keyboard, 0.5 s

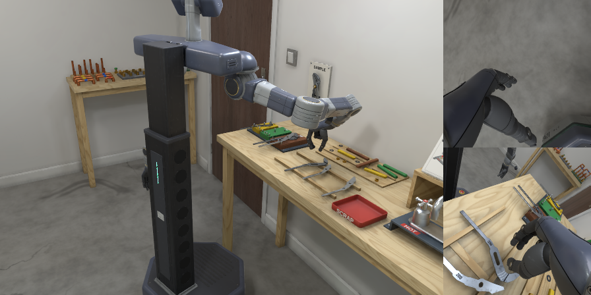R 398 666 1483, 0 100 1, -72 -1 70, 22, tips 15 28 124, 23 66 126, 7 65 125, -10 40 66, -21 39 60. L -376 1116 1925, 26 88 -40, 49 -48 -73, 96, tips 15 12 123, 21 -106 124, 4 -106 125, -13 -107 122, -28 -104 102. Base. Camera 1612, 0 41 91, 100 0 0

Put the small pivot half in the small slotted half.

R> d26 f37 s56 q4
